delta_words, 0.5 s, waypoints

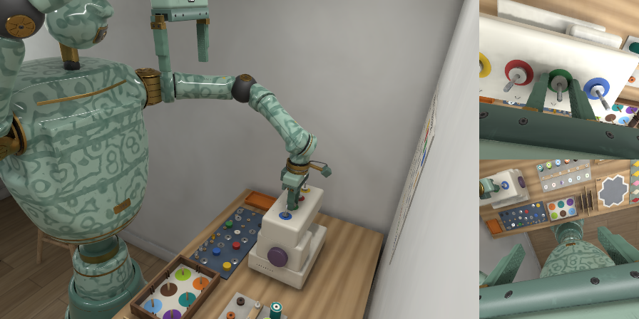R -101 135 669, 5 100 -3, -50 0 -87, 110. L 194 603 864, 0 100 0, -48 0 -87, 31. Base. Camera 847, 2 46 89, 100 -4 0

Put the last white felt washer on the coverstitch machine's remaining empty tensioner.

L left 19 up 73 away 12 ccw 2 B500500500
